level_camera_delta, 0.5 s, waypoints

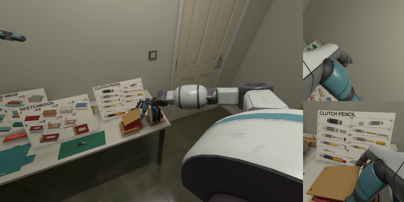R -95 619 639, -47 86 -20, -38 0 93, 68, tips 21 -4 154, 22 115 155, 9 55 79. L -475 68 412, 30 30 91, 95 -4 -30, 119, tips 21 14 152, 30 -130 154, 6 -130 154. Base. Head -42 38. Camera 760, 0 62 78, 100 0 0

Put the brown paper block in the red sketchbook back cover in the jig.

R495519498498501505485t501528502i502468499m500500500 L500500500
